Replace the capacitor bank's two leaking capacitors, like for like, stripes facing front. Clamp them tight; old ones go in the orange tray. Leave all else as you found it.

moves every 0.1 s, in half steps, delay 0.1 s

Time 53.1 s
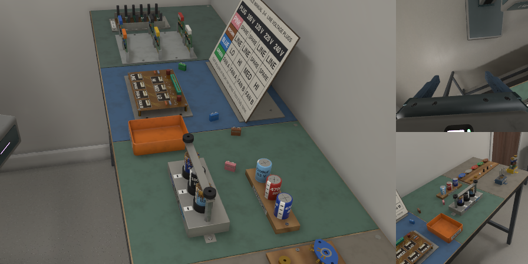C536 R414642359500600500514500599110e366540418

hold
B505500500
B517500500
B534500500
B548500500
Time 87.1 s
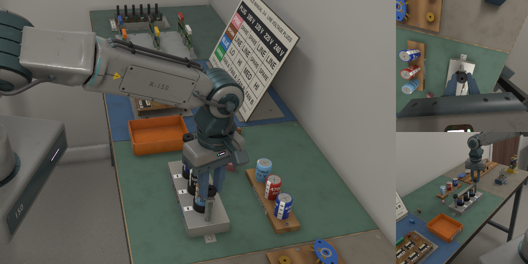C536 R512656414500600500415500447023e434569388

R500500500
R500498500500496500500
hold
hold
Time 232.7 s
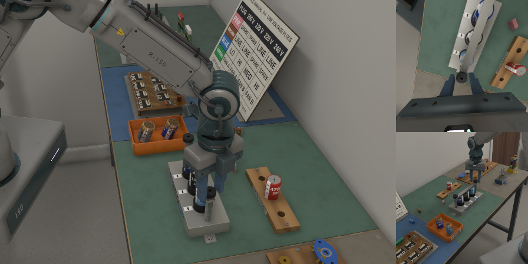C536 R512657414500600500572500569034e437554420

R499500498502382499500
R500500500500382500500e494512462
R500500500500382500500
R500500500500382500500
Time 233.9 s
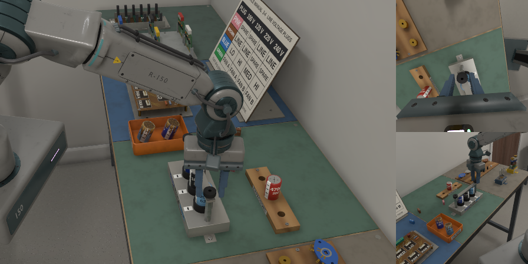C536 R512657414500600500400500499034e434562398

R500500500500382500500e499530457
R500500500500390500500
R500502500500428500500
R500500500502470499500
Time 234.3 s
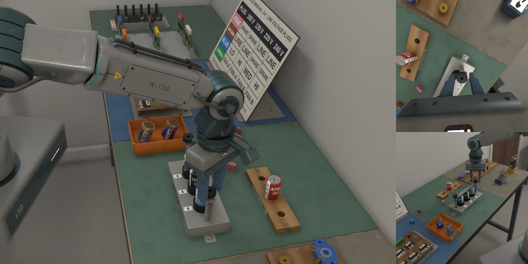C536 R512657414500600500432500427034e434568390

hold
R500500500500500500500
hold
hold
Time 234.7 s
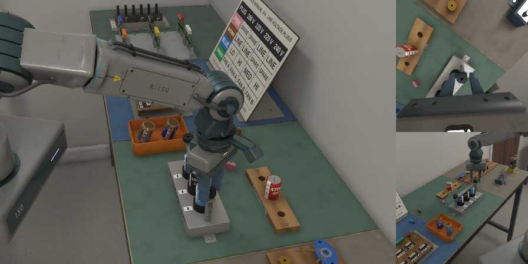C536 R512657414500600501442500418034e434569388

R500500500500512500481
R500500500500530500500
R500500500500566500500
R500500500500596500500
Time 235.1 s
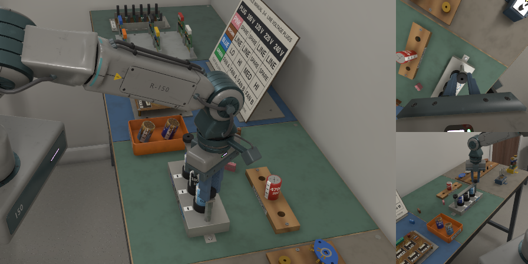C536 R512658414500600500431500427024e435568389

R500500500498614501500
R500500500498618501500e501476538
R500500500498620501500
R501500502498618501500
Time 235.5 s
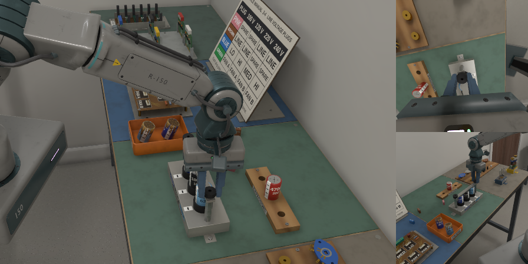C536 R512658414500600501400500497023e434563396

R501500502498618501500
R501500502499618503500
R501500502500618500500e505484534
R500500500500618500500
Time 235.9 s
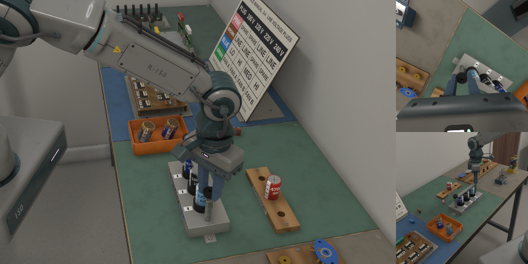C536 R512658414500600500423500564023e435558405

R502500499500620500500
R502500499498620501500
R502500499498618501500
R502500499498618501500
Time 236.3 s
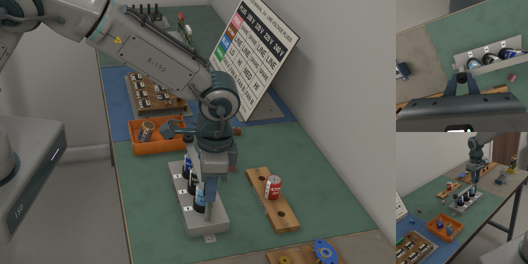C536 R512658414500600500506500600023e436556412

R502500499498618501500e505494529
R502500499498618501500
R502500499498618501500
R502500499499618503500
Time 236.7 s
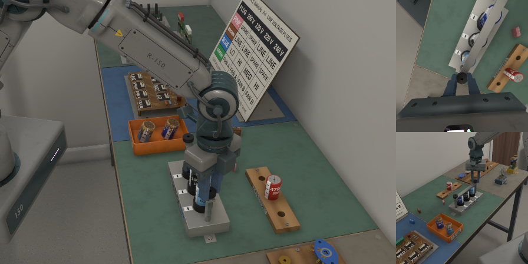C536 R512658414500600500578499563023e437554418

R502500499499620503500
R502500499499620503500
R502500499498618501500
R502500499499618503500e507500524
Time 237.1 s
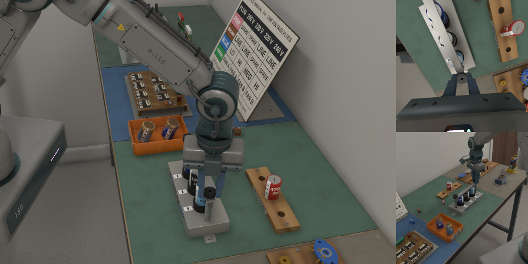C536 R512658414500600501600500495023e438553425

R502500499499618503500
R499500498498618501500
R499500498498618501500
R499500498498612501500
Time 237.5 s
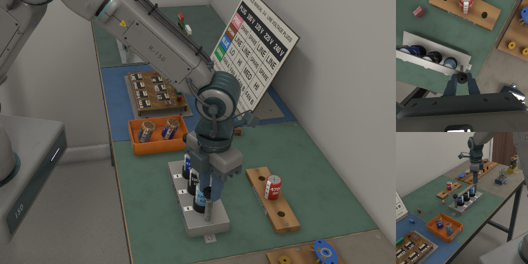C536 R512658414500600500564500423023e439553431

R500500500498572501500
R500500500498530501500
hold
hold
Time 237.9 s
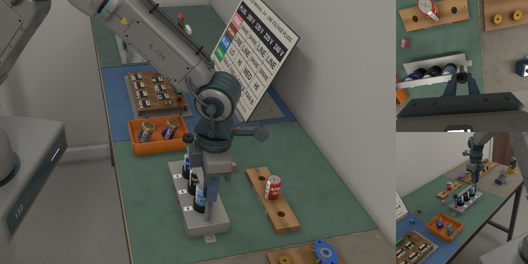C536 R512658414500600501516500401023e440553435

R499500498500486500511
R499500498500470500500
R499500498498438501500
R501500502500410500500
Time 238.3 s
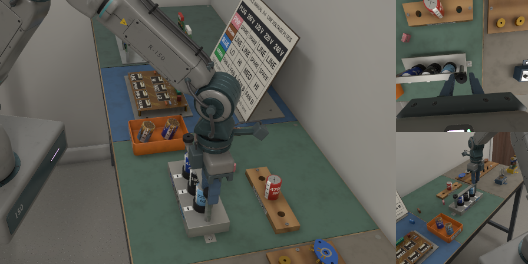C536 R512658414500600501525501403034e440553434

R500500500500394500500e493500467
R500500500500392500500
R500498500500392500500
R500500500502392499500
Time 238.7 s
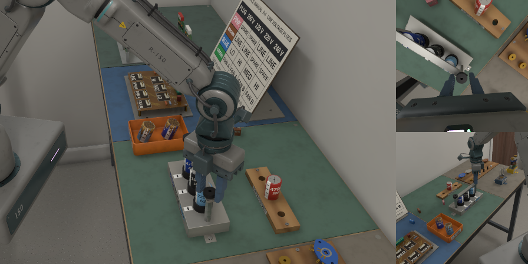C536 R512658414500600500586500448034e439553429

R499500498502392499500
R499500498502390499500
R501500502500390500500
R500500500500392500500
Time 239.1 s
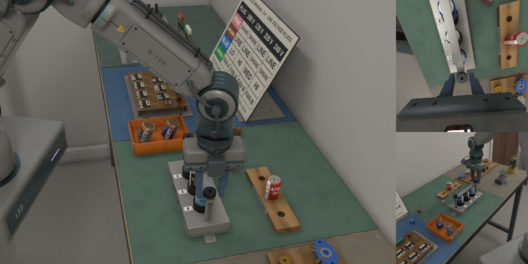C536 R512658414500600501599500513034e438553424

R500500500500392500500e496506465
R499500498500392500500
R500500500502390499500
R498500501502390499500
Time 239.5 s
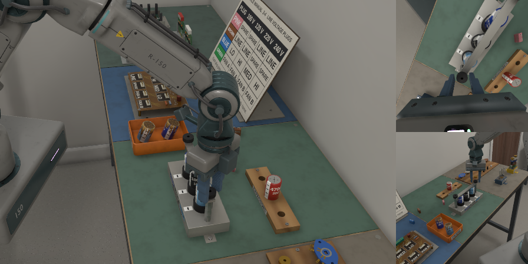C536 R512658414500600500556500583034e437554418

R500500500500390500500
R500500500500392500500
R500500500500392500500
R500500500500392500500e494514462
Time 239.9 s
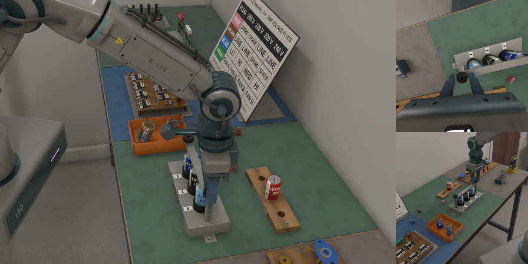C536 R512658414500600500492500600034e436556412

R500500500500392500500
R502500499502398499500
R500500500502432499500
hold
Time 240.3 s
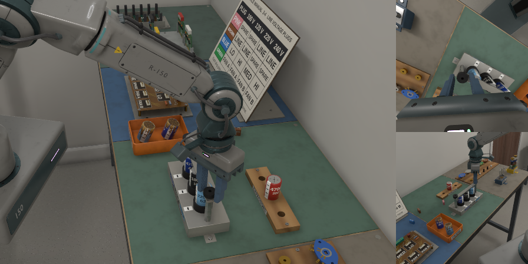C536 R513658414500600500422500562034e435559405

hold
hold
R499500498500512500478
R500500500500530500500
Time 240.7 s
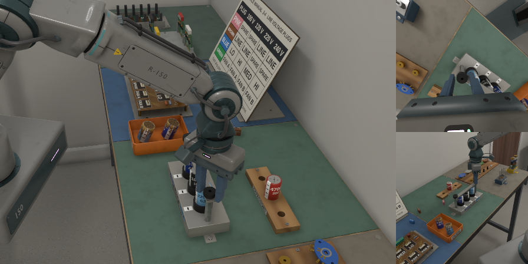C536 R512658414500600501419500558034e435559403

R500500500498562501500
R502500499498592501500
R502500499498608501500
R502500499500612500500e503488530
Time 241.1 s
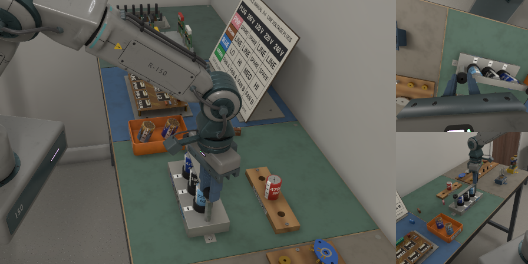C536 R512658414500600500447499585023e436557407

R502500499498612501500
R502500499498612501500
R502500499498612501500
R502500499498612501500
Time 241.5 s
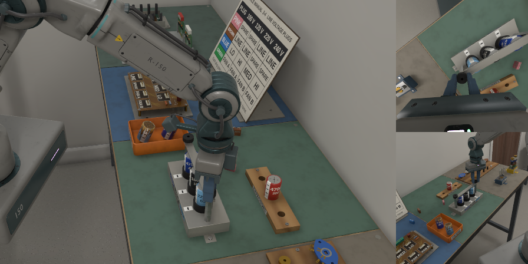C536 R512658414500600501531499595023e436555414

R502500499498612501500e504494528
R502500499498612501500
R502500499498612501500
R502500499499610503500
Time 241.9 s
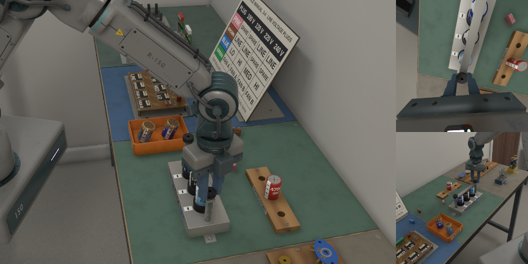C536 R512658414500600501584499554023e437554420

R501500497499610503500
R501500497499610503500
R501500497499602503500
R501500497499592503500
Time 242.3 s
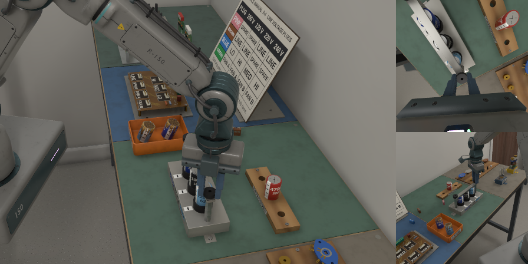C536 R512658414501600501598500480023e438553426

R501498497499576503500e503502514
R499498498499564503500
R500498500498550501500
R500498500500538500500
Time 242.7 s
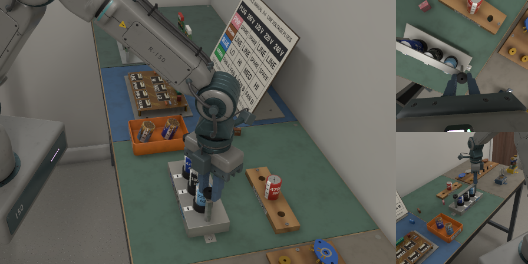C536 R512658414500600500570500428023e439553430

R499498498500522500500
hold
hold
R499498498500502500540
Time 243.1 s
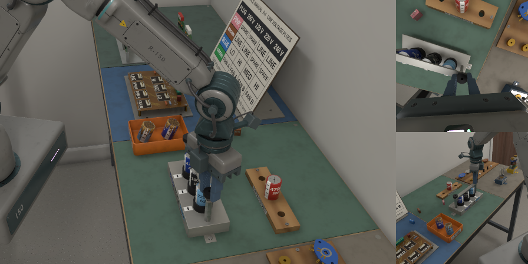C536 R512658414500600500560500420023e439553431

R499498498500502500540
R499498498500502500540
R500500500501502502514
R501502502
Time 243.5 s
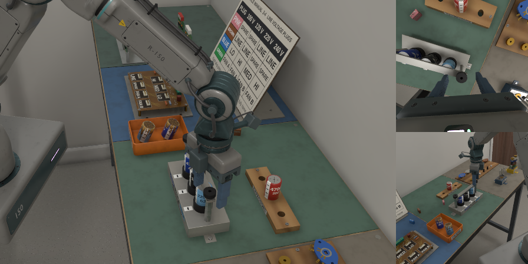C536 R512658414500600500559500419070e439553431

R501502502500500500500
R500496500
R500476500
R499452498500498500500
